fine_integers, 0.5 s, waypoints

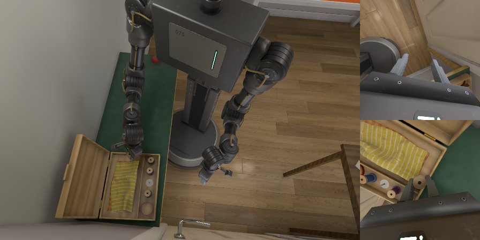R 497 -135 106, 28 -12 -95, -39 -92 1, 30. L 405 258 108, 18 11 -98, 97 -18 16, 60. Base. Camera 639 200 1155, -38 -18 -91, -49 87 3
49727,-13466,10570,29817,-5958,4602,2967,40495,25796,10797,23657,19902,3358,5951,0,0,0

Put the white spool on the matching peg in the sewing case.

55409,-35,10065,30907,-1120,4909,2281,40487,25799,10794,23655,19900,3352,5951,0,-1,0
